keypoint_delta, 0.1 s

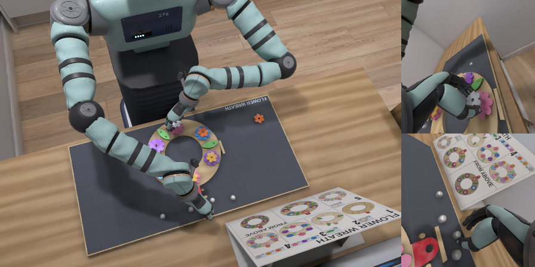R 54 1077 219, 0 100 0, 74 0 -68, 25, tips 13 21 104, 20 58 105, 6 59 106. L -39 1059 512, 0 100 0, 67 0 74, 27, tips 13 -17 104, 20 -56 105, 5 -56 105. Base. Camera 1128, 4 91 41, 100 -5 0

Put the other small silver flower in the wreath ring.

R500500500497500503504500497t500500500i500500500m500500500 L500500498489501490509501511t501484497i499509497m500506498 B500500500
